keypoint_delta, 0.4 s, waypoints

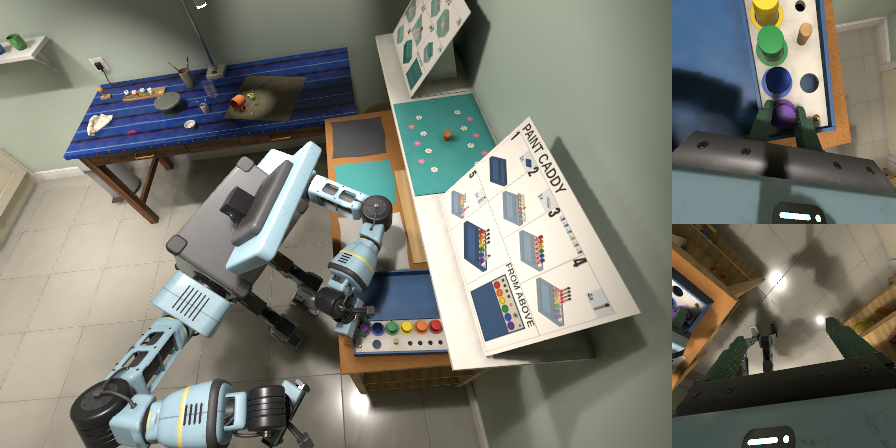R -213 893 35, 0 100 0, -49 0 -87, 110. L -37 1067 275, 39 91 -12, -34 3 -94, 29. Base. Camera 1127, -10 84 53, 99 12 0

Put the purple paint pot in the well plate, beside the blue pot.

L500503500502499507497500493 B500500500
